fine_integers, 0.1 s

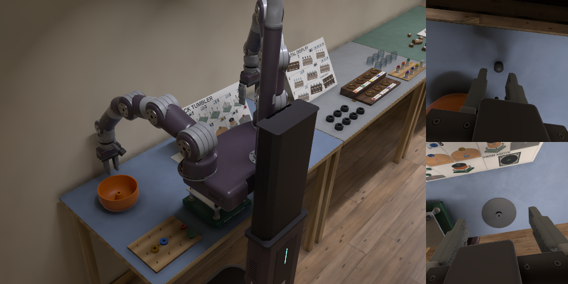R 283 -343 306, -1 0 -100, 0 -100 0, 94. L 577 209 58, 0 0 -100, -8 -100 0, 31. Base. Camera -750 952 1219, 57 -59 -57, -72 -70 0
28272,-34323,30643,-31379,-8,136,9400,57734,20906,5768,-31386,1187,78,3089,0,0,0

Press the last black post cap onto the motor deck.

28284,-34309,30644,-31375,-7,148,9400,57797,20791,5777,-31381,1189,90,3089,-16,-5,0
